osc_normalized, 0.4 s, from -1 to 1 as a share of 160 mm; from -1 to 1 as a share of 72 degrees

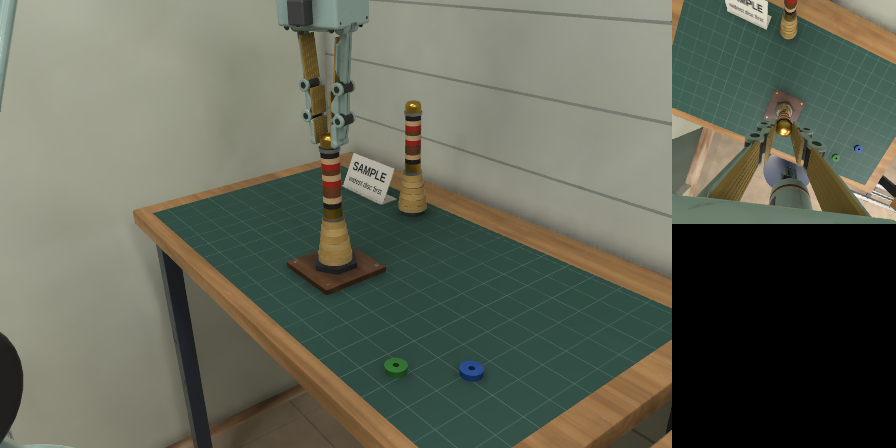R 314 -615 1060, 0 0 -100, -96 -27 0, 30. Camera -501 -74 1343, 75 -50 -42, -57 -82 -4

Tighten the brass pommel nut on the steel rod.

[0.000, 0.001, -0.002, 0.000, 0.000, -0.490, 0.79]
